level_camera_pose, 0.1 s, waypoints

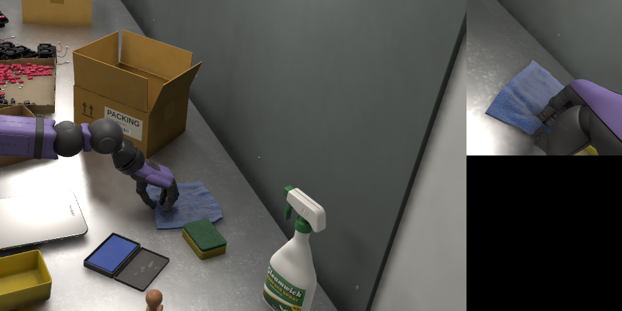R -68 892 1180, 7 100 -5, 93 -5 37, 8, tips 16 40 119, 21 61 122, 4 65 122, -12 62 120, -28 64 108. Camera 908, 7 53 85, 99 -13 0
R483723545507600495593495537008t500500500i500500500m500500500r500500500l500500500

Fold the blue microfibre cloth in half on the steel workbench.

R483723545507600495593496537000t501509496i499493498m500497499r500498500l500498500
